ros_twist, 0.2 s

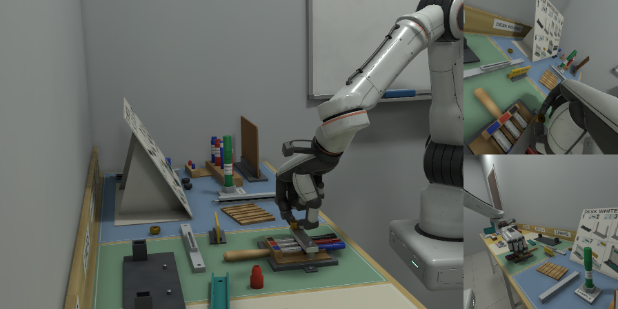R 476 185 41, 1 0 -100, 37 -93 0, 8, tips 24 44 155, 26 85 156, 9 63 98, -14 59 88, -31 58 80. Base. Camera 682 1458 483, -5 -98 -21, -100 6 -3

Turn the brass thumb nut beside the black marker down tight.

twist: {linear: {x: 0.000, y: 0.000, z: 0.000}, angular: {x: 0.00, y: 0.00, z: 0.00}}
gripper: {position: 0.010}
thumb: {thumb_x: -0.006, thumb_y: -0.054, thumb_z: 0.013}
index: {index_x: -0.007, index_y: 0.048, index_z: 0.012}
middle: {middle_x: 0.000, middle_y: 0.000, middle_z: 0.000}
ring: {ring_x: 0.000, ring_y: 0.000, ring_z: 0.000}
little: {little_x: 0.000, little_y: 0.000, little_z: 0.000}
cmd_vel: {linear: {x: 0.000, y: 0.000}, angular: {z: 0.00}}
